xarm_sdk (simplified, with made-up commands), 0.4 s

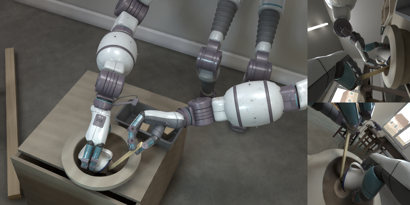R 778 -369 431, 18 -16 -97, 98 13 16, 74, tips 22 10 153, 30 106 154, 6 104 155. L 778 -220 543, 92 -23 -32, 5 87 -49, 0, tips 22 -48 153, 31 -68 154, 6 -67 154. Camera 1464 14 1483, -68 -18 -71, -31 95 5
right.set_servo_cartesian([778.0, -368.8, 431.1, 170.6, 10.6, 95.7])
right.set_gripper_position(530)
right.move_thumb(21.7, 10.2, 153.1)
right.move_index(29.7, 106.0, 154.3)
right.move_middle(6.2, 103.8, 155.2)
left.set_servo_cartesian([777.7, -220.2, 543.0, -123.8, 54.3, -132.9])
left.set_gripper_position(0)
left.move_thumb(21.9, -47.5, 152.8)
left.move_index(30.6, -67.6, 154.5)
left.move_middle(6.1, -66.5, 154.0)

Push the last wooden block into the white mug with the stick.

right.set_servo_cartesian([778.0, -369.0, 431.9, 170.6, 10.6, 95.7])
right.set_gripper_position(426)
right.move_thumb(22.9, 39.3, 150.1)
right.move_index(29.6, 86.6, 153.5)
right.move_middle(6.5, 94.9, 154.2)
left.set_servo_cartesian([781.6, -222.3, 539.7, -112.2, 46.8, -123.9])
left.move_thumb(21.0, -67.8, 144.8)
left.move_index(29.7, -55.4, 149.6)
left.move_middle(6.2, -58.3, 149.4)
